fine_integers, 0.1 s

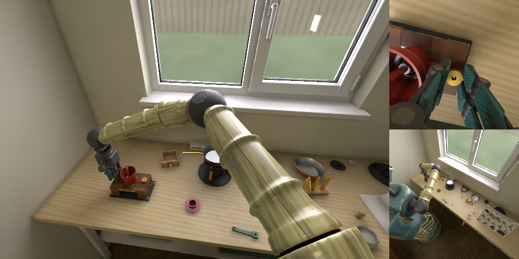R 758 262 102, 0 -2 -100, 36 93 -2, 22. Base. Camera 137 -16 785, 79 -15 -59, -18 -98 0
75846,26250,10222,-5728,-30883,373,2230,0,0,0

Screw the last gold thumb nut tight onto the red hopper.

75867,26246,10297,-12167,-29042,531,1243,9,1,2
